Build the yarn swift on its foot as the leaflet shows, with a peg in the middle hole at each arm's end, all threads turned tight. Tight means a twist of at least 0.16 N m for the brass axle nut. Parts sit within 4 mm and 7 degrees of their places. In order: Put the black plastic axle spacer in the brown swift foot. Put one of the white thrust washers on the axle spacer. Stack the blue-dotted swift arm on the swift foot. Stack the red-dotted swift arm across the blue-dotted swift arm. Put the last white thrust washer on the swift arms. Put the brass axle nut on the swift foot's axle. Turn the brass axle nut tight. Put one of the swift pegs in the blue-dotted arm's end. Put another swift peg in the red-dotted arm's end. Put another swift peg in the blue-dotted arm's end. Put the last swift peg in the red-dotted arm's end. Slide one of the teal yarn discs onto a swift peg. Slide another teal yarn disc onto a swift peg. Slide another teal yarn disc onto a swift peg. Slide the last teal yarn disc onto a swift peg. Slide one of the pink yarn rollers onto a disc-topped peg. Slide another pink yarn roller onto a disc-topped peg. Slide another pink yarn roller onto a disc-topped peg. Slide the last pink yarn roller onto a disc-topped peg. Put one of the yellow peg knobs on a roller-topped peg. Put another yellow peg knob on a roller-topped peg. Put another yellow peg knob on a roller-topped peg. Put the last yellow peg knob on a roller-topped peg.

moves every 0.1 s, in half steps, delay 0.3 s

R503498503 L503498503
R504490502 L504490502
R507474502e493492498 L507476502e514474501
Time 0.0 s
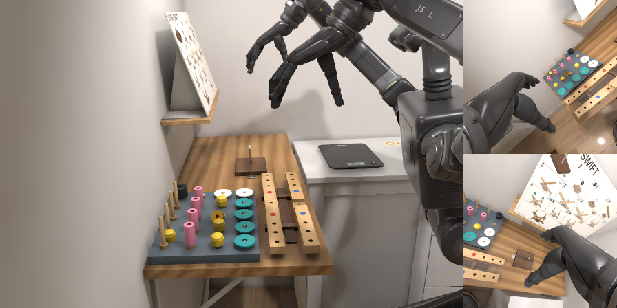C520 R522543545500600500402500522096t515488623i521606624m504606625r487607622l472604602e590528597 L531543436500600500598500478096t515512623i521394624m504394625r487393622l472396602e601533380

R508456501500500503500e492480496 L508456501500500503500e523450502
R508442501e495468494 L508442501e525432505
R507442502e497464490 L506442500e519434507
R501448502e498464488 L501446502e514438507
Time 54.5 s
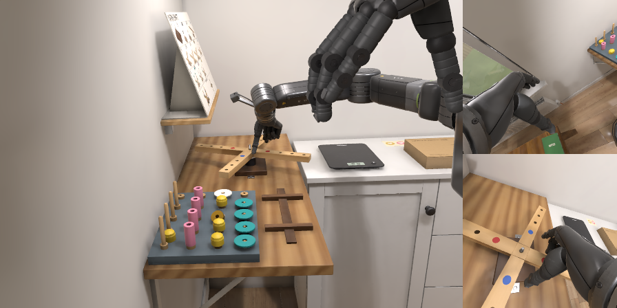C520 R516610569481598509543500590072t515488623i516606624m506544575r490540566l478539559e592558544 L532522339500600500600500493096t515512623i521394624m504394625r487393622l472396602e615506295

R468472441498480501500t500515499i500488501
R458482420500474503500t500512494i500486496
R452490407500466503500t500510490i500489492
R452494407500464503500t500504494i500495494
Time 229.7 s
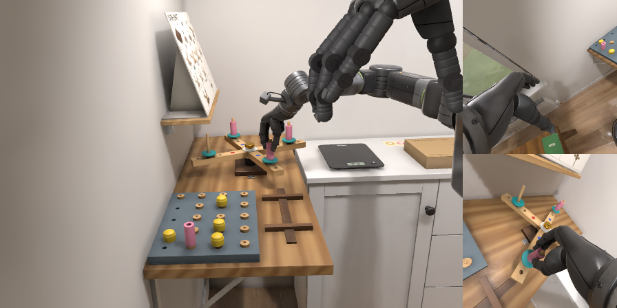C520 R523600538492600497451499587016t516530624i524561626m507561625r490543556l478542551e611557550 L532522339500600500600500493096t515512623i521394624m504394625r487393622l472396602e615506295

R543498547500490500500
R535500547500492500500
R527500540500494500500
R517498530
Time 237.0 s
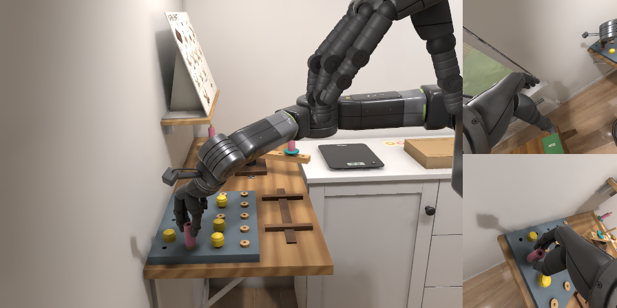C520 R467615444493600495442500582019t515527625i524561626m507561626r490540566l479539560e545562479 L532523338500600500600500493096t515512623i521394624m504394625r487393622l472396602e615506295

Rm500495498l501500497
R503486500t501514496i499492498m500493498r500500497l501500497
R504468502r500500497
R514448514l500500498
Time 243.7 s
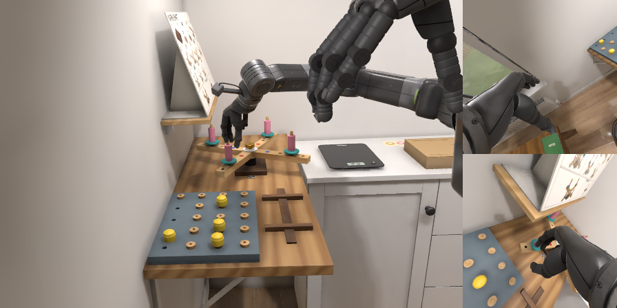C520 R492590514493600499456498590038t515521624i523573626m507573626r490539564l479540559e574551533 L532523338500600500600500493096t515512623i521394624m504394625r487393622l472396602e615506295

R468568425499486498500
R472578455499488498500
R483578480497490500500
R492564496
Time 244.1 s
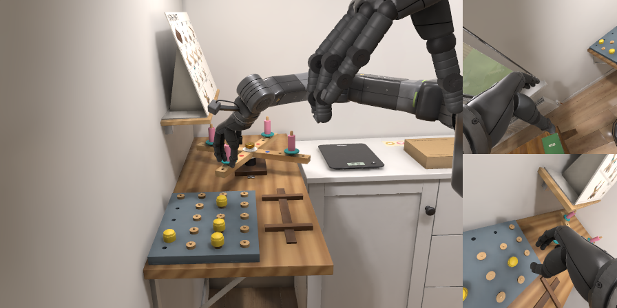C520 R488597497494600498447499585038t515521624i523573626m507573626r490540565l479539560e567553527 L532523338500600500600500493096t515512623i521394624m504394625r487393622l472396602e615506295

R497544500498496501500
R500522500
hold
hold
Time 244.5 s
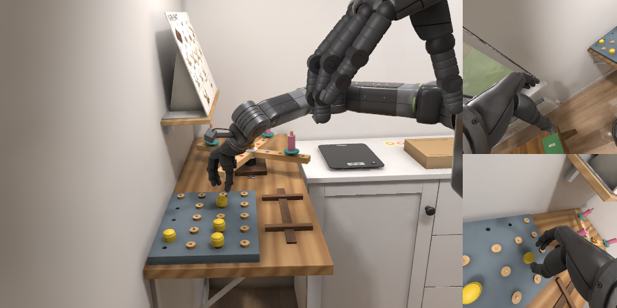C520 R484612492494600496442500582038t515521624i523574626m507573626r490540566l479539560e564560523 L532523338500600500600500493096t515512623i521394624m504394625r487393622l472396602e615506295

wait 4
R503496503
hold
hold
R500498500
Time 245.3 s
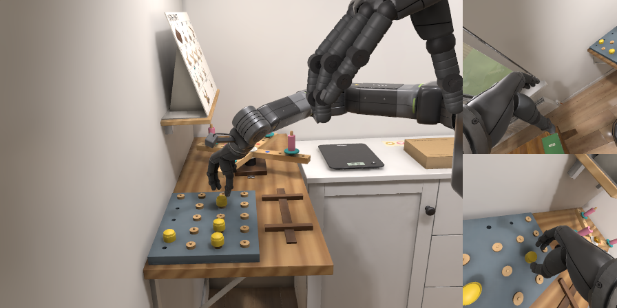C520 R484613492494600496442500581038t515521624i523574626m507573626r490540566l479539560e564561523 L532523338500600500600500493096t515512623i521394624m504394625r487393622l472396602e615506295

hold
R500502500
R500518500
R499534498
R499540498
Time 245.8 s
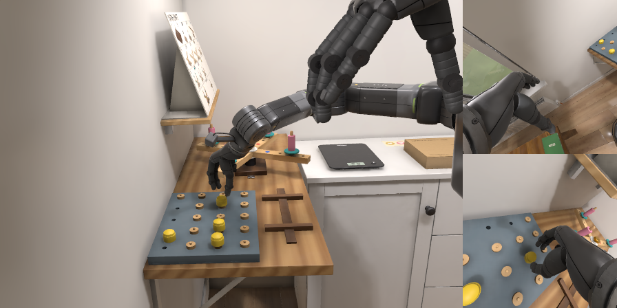C520 R484613492494600496442500581038t515521624i523574626m507573626r490540566l479539560e564561523 L532523338500600500600500493096t515512623i521394624m504394625r487393622l472396602e615506295

R500534500t500503500i500497500m500496500
R501520502t500505500i500494500m500494500
R503510500t500505500
Rt500504500i500494500m500494500
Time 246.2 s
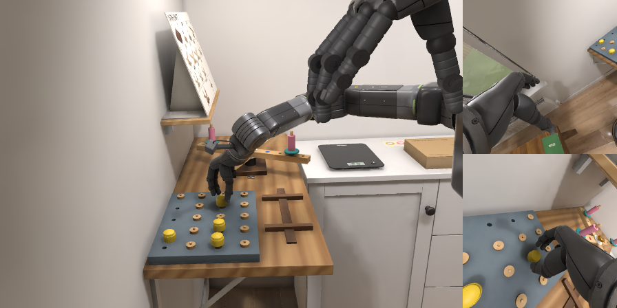C520 R484618492494600496442500581038t515521624i523574626m507573626r490540566l479539560e564563522 L532523338500600500600500493096t515512623i521394624m504394625r487393622l472396602e615506295

R503502500t500504500i500494500m500494500
R501500502t500499500i500494500m500497500
Rt500503499i500498499m499498499
Rt501511498i500497499m499496498r500500499l500501498
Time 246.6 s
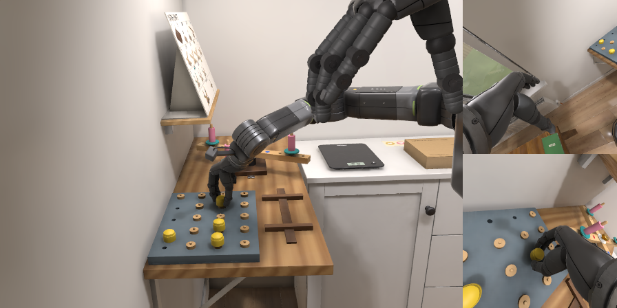C520 R484622492494600496442500581027t515525624i523567626m507567626r490540566l479539560e563564522 L532523338500600500600500493096t515512623i521394624m504394625r487393622l472396602e615506295

Rt502518496i499495498m499494497r500500497l501500497
Rt501514497m500495498l501501497
R501488502i499493498m500493498r500500497l501501497
R501472502r500500497
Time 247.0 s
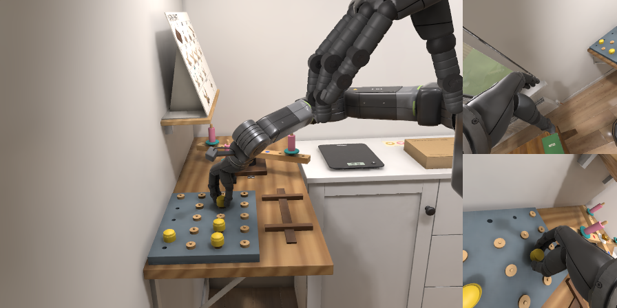C520 R484622492494600496442500581024t515525624i524565625m506564625r490540565l478539559e564565522 L532523338500600500600500493096t515512623i521394624m504394625r487393622l472396602e615506295

R509452513l500500498
R523440533500502500500r500500497l500500498
R538438560500504500500
R549446582500506500500t501513496r500501497l500501498
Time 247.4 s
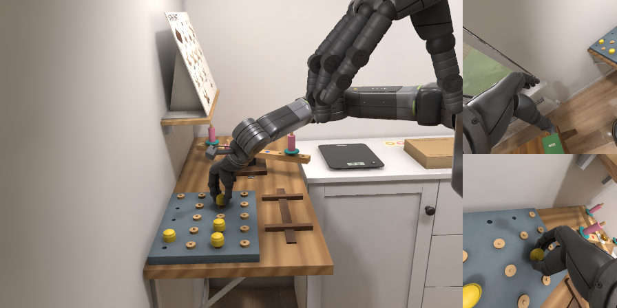C520 R484619492494600496442500581023t515527624i524565625m506564626r490540561l479540555e564563523 L532523338500600500600500493096t515512623i521394624m504394625r487393622l472396602e615506295

R552456595500506500500
R553462602500506500500t501514496m500493497l500501498
R550466602500506500500r500501499
R548466606500508500500
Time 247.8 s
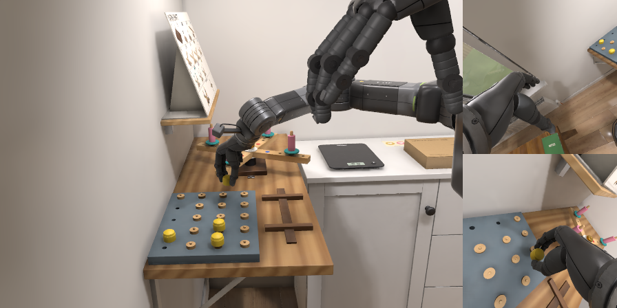C520 R491608505494600496444500583023t515527624i524565625m506564626r490540558l478541553e575558533 L532523338500600500600500493096t515512623i521394624m504394625r487393622l472396602e615506295

R546468603500508500500t501515496i499492498r499501499
R545470606500508500500r499501499
R543472606500508497500t501516496m500492497
R542472608502510499500r500501499
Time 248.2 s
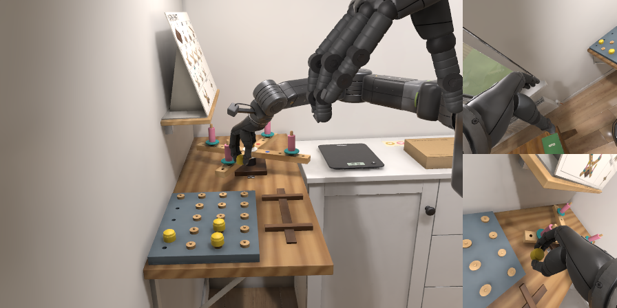C520 R501601525493600496448500586023t515527624i524565625m506564626r490541557l478541552e589556543 L532523338500600500600500493096t515512623i521394624m504394625r487393622l472396602e615506295

R539472608500510500500
R539472608500508500500
R537474608500508500500t501517496i498492498
R535474609501508502500
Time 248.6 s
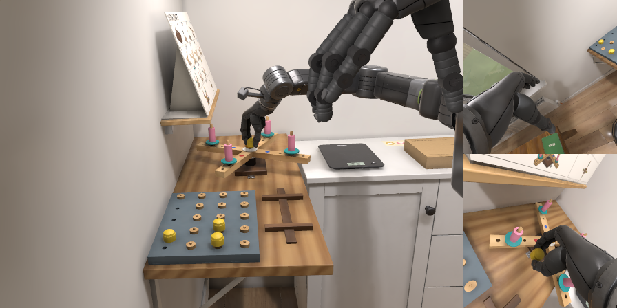C520 R508596543494600497453500588023t515527624i524564625m507564626r490542556l478541551e598556547 L532522339500600500600500493096t515512623i521394624m504394625r487393622l472396602e615506295

R534476611501508502500t501518495i498491497
R531476610502508499500m499491497
R528476610502508499500e511488504
R525476613
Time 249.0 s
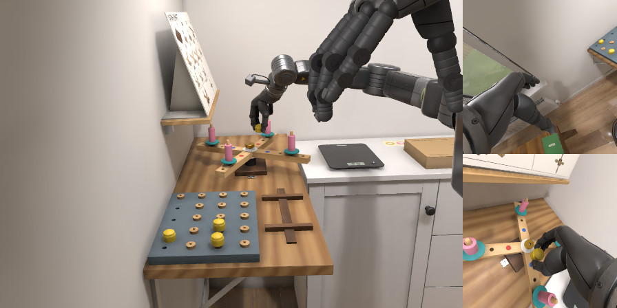C520 R516591568493600497458500591023t515527624i524564626m507564626r490543556l478541551e609555550 L532522339500600500600500493096t515512623i521394624m504394625r487393622l472396602e615506295

R523480607501506502500
R518486598
R509496576501504502500
R504504551
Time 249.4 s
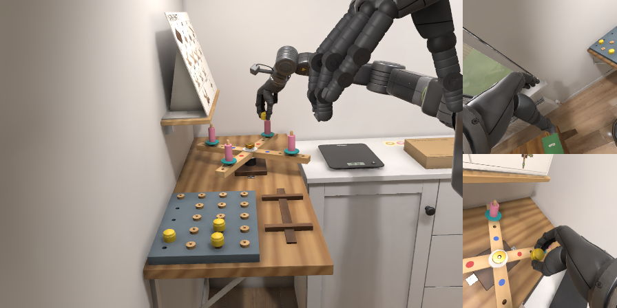C520 R522587591494600497462500593022t515527624i523564625m506564626r490543556l478541551e610554550 L532522339500600500600500493096t515512623i521394624m504394625r487393622l472396602e615506295

R501508528502502499500
hold
hold
hold
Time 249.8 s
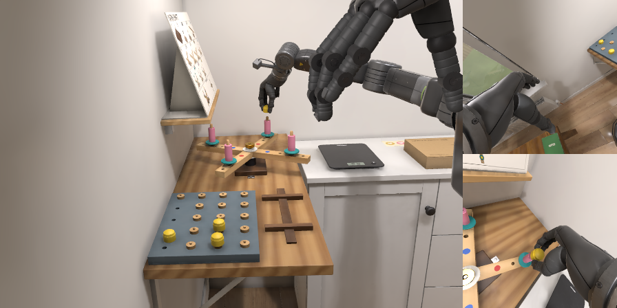C520 R524587605493600497464500593022t515527624i523564625m506564626r490543556l478541551e606553549 L532522339500600500600500493096t515512623i521394624m504394625r487393622l472396602e615506295

hold
hold
hold
R497498497
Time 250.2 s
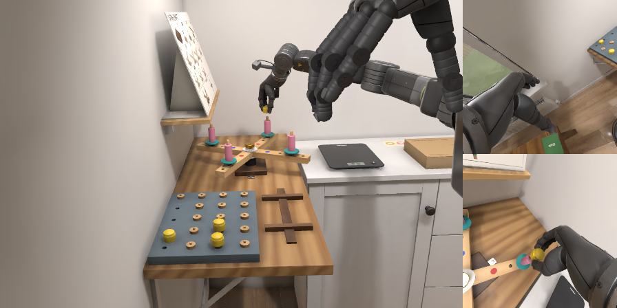C520 R524587606494600498465500594022t515527624i523564625m506564626r490543556l478541551e606553549 L532522339500600500600500493096t515512623i521394624m504394625r487393622l472396602e615506295

R498498494
hold
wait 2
R502502499
R502510499
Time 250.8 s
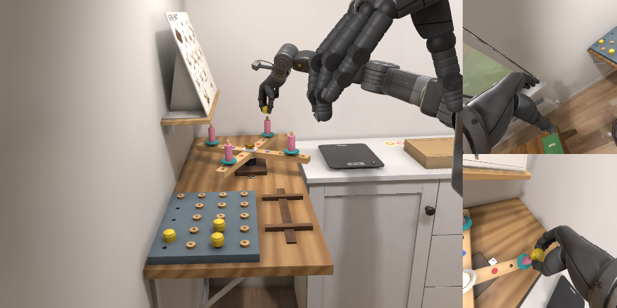C520 R524587605494600498465500594022t515527624i523564625m506564626r490543556l478541551e606553549 L532522339500600500600500493096t515512623i521394624m504394625r487393622l472396602e615506295

R502518499
R500524497
R499526498
R499524498
R499514498
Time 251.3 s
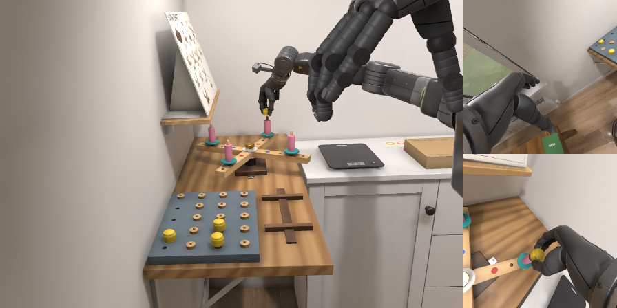C520 R524590605494600498465500594022t515527624i523564625m506564626r490543556l478541551e606554549 L532522339500600500600500493096t515512623i521394624m504394625r487393622l472396602e615506295

R500504497
hold
hold
Rt501509498i499496499m500496498
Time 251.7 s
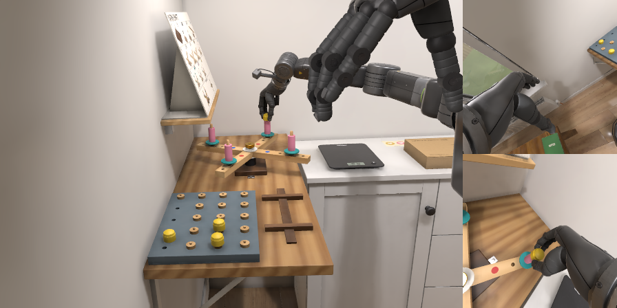C520 R524594605494600498465500594022t515527624i523564625m506564626r490543556l478541551e607555549 L532522339500600500600500493096t515512623i521394624m504394625r487393622l472396602e615506295

R499494498t499500500i500499500m500499500
Rt500499500i500501500m500501500
R500494497t500499500i500502500m500502500
R500494497t500499500i500503500m500502500
R500490497t500498500i500503500m500503500
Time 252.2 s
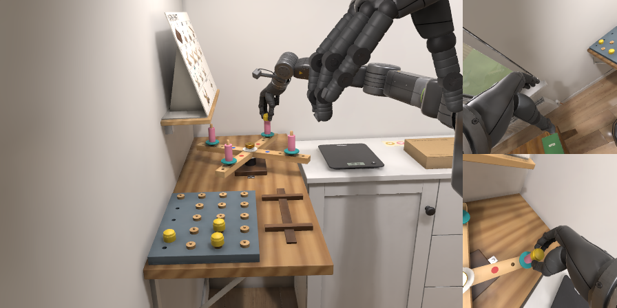C520 R524594605494600498465500594025t515525625i523565626m506565626r490543556l478541551e607555549 L532522339500600500600500493096t515512623i521394624m504394625r487393622l472396602e615506295

R499468498t500494500i500506500m500508500r500500503l500499502
R498444491t500496500r500499504l501498505
R488436458501498502500i500504500m500504500r500498507l500499504
R478446419501494502500
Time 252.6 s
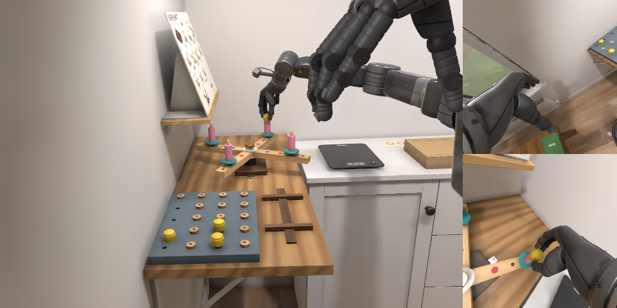C520 R524593605494600498465500594030t514523625i523568626m506568626r490543556l478541551e607555549 L532522339500600500600500493096t515512623i521394624m504394625r487393622l472396602e615506295

R470466391500492500500r500501503l500500502
R467482381499492498500r500500502
R463496376499492498500r500500502
R463502376500492500500l500500502
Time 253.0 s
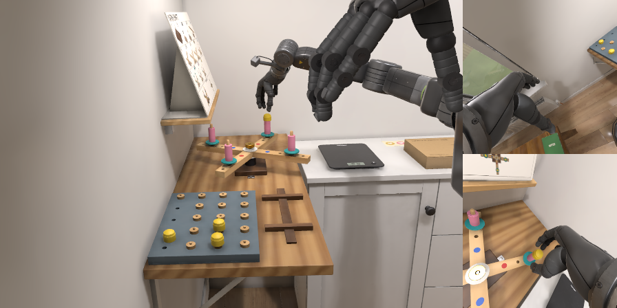C520 R521582595493600498463499593038t514520625i523573626m506573626r490541563l478540556e607553549 L532522339500600500600500493096t515512623i521394624m504394625r487393622l472396602e615506295

R464506378500490500500r500500502e480494496
R466508377499490498500r500499501
R466508377499488498500l501500501
R466510377499488498500
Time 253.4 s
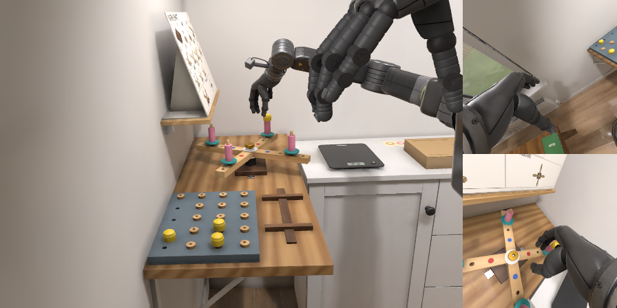C520 R514582569493600498457499590038t514520625i523573626m506573626r490541565l478540558e605553549 L532522339500600500600500493096t515512623i521394624m504394625r487393622l472396602e615506295

R466510379500488500500l501499501
R464512378498488501500
R464514381498488501500
R466514379499488498500e443494473
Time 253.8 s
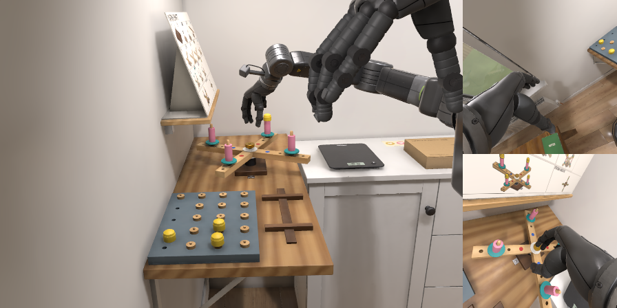C520 R508584548494600497451499587038t514520625i523573626m506573626r490540566l479540559e600552547 L532522339500600500600500493096t515512623i521394624m504394625r487393622l472396602e615506295

R467516381499488498500e437492467
R466514379500488500500e436492462
R466516379500488500500
R467518381500488500500
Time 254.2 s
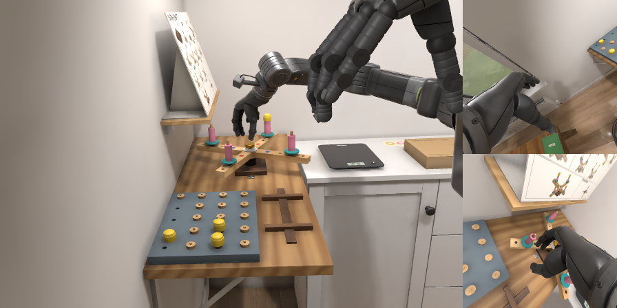C520 R501587521494600497443500582038t514520625i523573626m506573626r490540566l479539560e586551541 L532523338500600500600500493096t515512623i521394624m504394625r487393622l472396602e615506295

R467522381499488498500
R467524381498490501500
R468528383498490501500
R468532385500490500500
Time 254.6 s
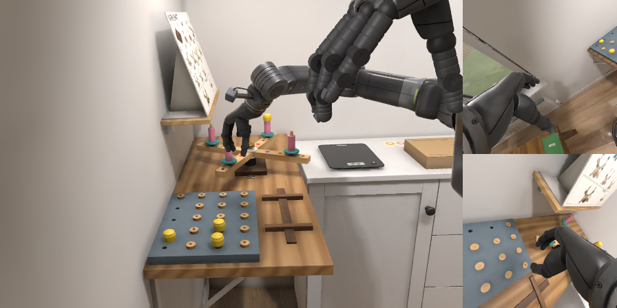C520 R495590500495600496438499578038t514520625i523573626m506573626r490540566l479539560e576551534 L532523338500600500600500493096t515512623i521394624m504394625r487393622l472396602e615506295

R469538387500490500500
R470546394500492500500
R477560412498494501500
R482564436498494501500
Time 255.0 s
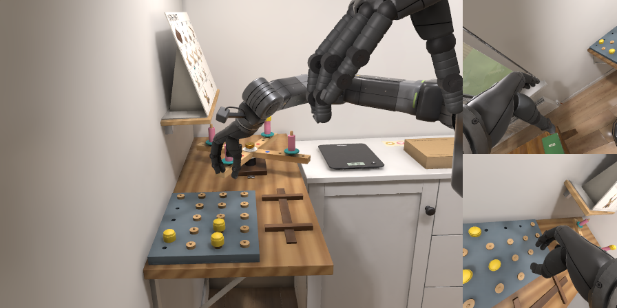C520 R487597474495600496432500573038t514520625i523573626m506573626r490540566l479539560e560553517 L532523338500600500600500493096t515512623i521394624m504394625r487393622l472396602e615506295

R490560464
R496546485
R500524497
R503508500
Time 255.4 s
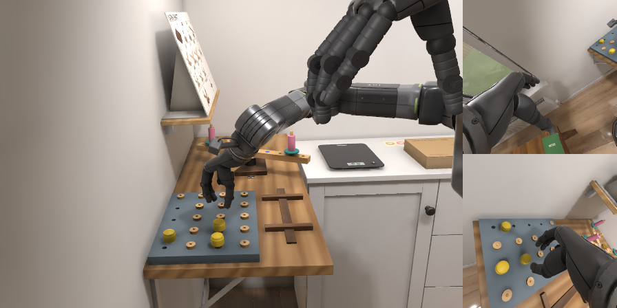C520 R483610460495600495429500570038t514520625i523573626m506573626r490540566l479539560e553559507 L531523338500600500600500493096t515512623i521394624m504394625r487393622l472396602e615506295

hold
hold
hold
hold
hold
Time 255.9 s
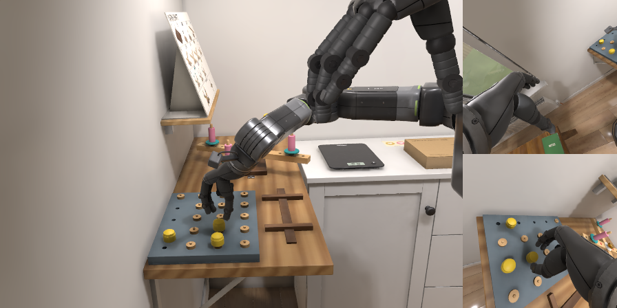C520 R483613459495600495429500570038t514520625i523573626m506573626r490540566l479539560e553561506 L532523338500600500600500493096t515512623i521394624m504394625r487393622l472396602e615506295

R504498507
hold
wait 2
R501516502
R500534503
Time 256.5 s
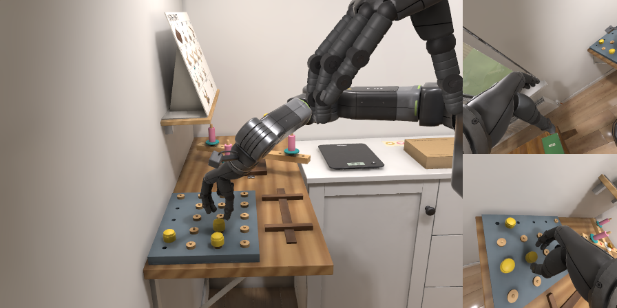C520 R483613460495600495429500570038t514520625i523573626m506573626r490540566l479539560e553561507 L532523338500600500600500493096t515512623i521394624m504394625r487393622l472396602e615506295

R500542503
R500534503t501504500i500497500m500496500
R501520502t501506500i500494500m500494500
R501508502m500494500
